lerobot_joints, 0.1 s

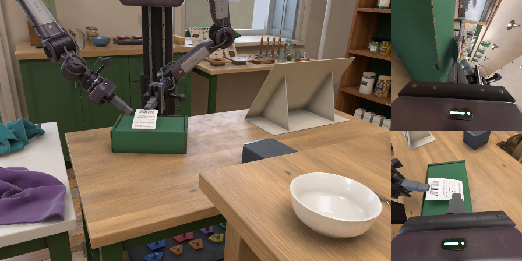R joints 69 41 -120 89 -9 21 -133, 427 -45 133, 0 77 -64, 100 0 0, 0. L joints -13 14 -71 73 65 17 -62, 333 6 109, 97 -21 -10, 11 0 99, 0. Torso joints 900. Base. Camera 1432 162 484, -92 1 -38, 0 100 3
{"right_j1.pos": 69.1, "right_j2.pos": 41.4, "right_j3.pos": -120.5, "right_j4.pos": 88.6, "right_j5.pos": -9.3, "right_j6.pos": 21.1, "right_j7.pos": -132.5, "right_grip.pos": 0, "left_j1.pos": -12.8, "left_j2.pos": 13.8, "left_j3.pos": -71.5, "left_j4.pos": 73.4, "left_j5.pos": 64.8, "left_j6.pos": 17.0, "left_j7.pos": -62.3, "left_grip.pos": 0, "t1.pos": 900.3, "forward.pos": 0.0, "left.pos": 0.0, "turn_left.pos": 0.0}

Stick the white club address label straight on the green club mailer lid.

{"right_j1.pos": 66.0, "right_j2.pos": 36.1, "right_j3.pos": -119.3, "right_j4.pos": 84.9, "right_j5.pos": -8.2, "right_j6.pos": 19.0, "right_j7.pos": -131.5, "right_grip.pos": 0, "left_j1.pos": -12.9, "left_j2.pos": 11.9, "left_j3.pos": -70.6, "left_j4.pos": 69.1, "left_j5.pos": 64.8, "left_j6.pos": 18.9, "left_j7.pos": -60.4, "left_grip.pos": 0, "t1.pos": 900.3, "forward.pos": 0.0, "left.pos": 0.0, "turn_left.pos": 0.0}
